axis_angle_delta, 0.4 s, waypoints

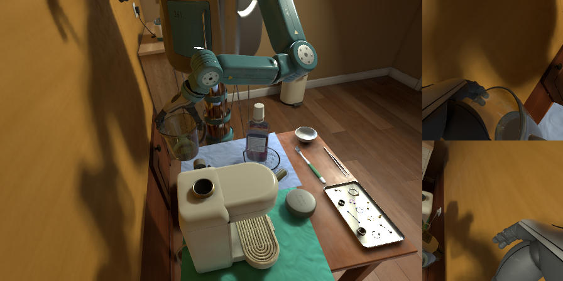R 342 56 570, 0 0 -100, 100 0 0, 96, tips 15 -12 123, 21 106 124, 4 106 125. L 421 183 222, -4 0 -100, -47 88 1, 96, tips 16 9 123, 21 -115 117, 4 -113 123. Camera 790 607 632, -58 -49 -65, -58 81 -9

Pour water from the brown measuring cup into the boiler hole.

right position: 0.0 0.0 0.0
left position: 2.8 1.0 3.0; rotation: -0.04 0.24 0.97 16.0; gripper: 9.2; thumb: -0.1 -3.6 0.1; index: -0.1 2.6 0.7; middle: 0.1 2.2 0.2
